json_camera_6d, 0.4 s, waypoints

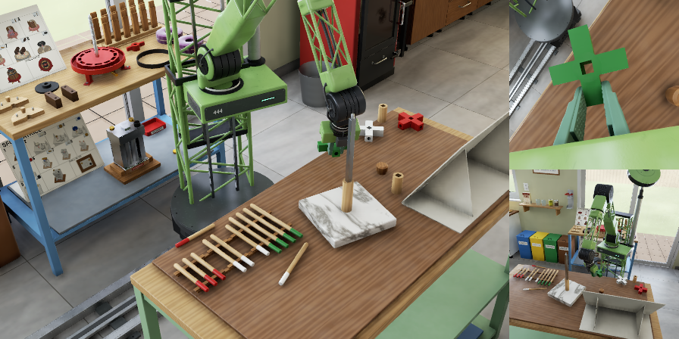R 251 -54 1925, -1 54 84, 99 -9 7, 23. Base. Camera 1972, -4 -81 -58
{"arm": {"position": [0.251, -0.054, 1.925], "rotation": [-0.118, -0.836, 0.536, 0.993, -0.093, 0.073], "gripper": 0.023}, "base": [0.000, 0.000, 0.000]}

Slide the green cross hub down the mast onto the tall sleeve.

{"arm": {"position": [0.259, -0.132, 1.779], "rotation": [0.166, -0.818, 0.550, 0.982, 0.088, -0.165], "gripper": 0.001}, "base": [0.000, 0.000, 0.000]}
